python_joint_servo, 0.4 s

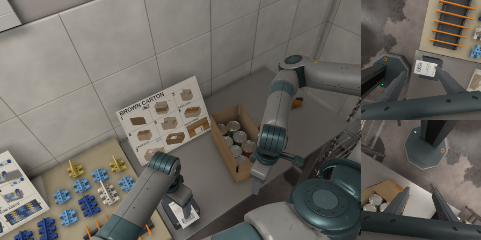R joints 71 -3 -97 123 70 -95 103, 298 108 223, 0 0 -100, -40 92 0, 69. L joints 77 80 -96 135 75 -79 -13, 384 403 243, 0 0 -100, 94 35 0, 88. Torso joints 871. Base. Camera 45 494 1077, 59 -28 -76, -52 -85 -10
right.servo_j([1.233, -0.055, -1.698, 2.149, 1.228, -1.662, 1.802])
right.gripper.move(0.069)
left.servo_j([1.338, 1.400, -1.667, 2.357, 1.302, -1.370, -0.232])
left.gripper.move(0.088)
torso.move(0.871)
base.move(0.000, 0.000, 0.000)

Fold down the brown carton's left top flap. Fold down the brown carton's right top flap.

right.servo_j([1.298, 0.110, -1.693, 2.117, 1.225, -1.574, 1.442])
right.gripper.move(0.014)
left.servo_j([1.322, 1.233, -1.651, 2.375, 1.287, -1.382, -0.160])
left.gripper.move(0.128)
